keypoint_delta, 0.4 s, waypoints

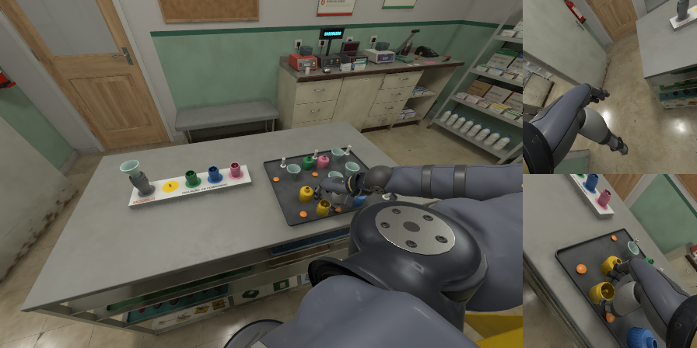R 226 533 392, 1 100 -1, -61 1 79, 32, tips 15 22 124, 24 69 125, 6 69 125, -10 42 56, -22 42 52. L -579 296 -183, 0 100 0, 65 0 -76, 96, tips 15 12 123, 21 -106 124, 4 -106 125, -13 -107 122, -28 -104 102. Base. Head -41 45. Camera 592, 0 70 71, 100 0 0

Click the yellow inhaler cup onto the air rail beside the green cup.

R500500500491501512509500489t501512498i500494499m500494498r500502499l500500500 L500500500 B500500500
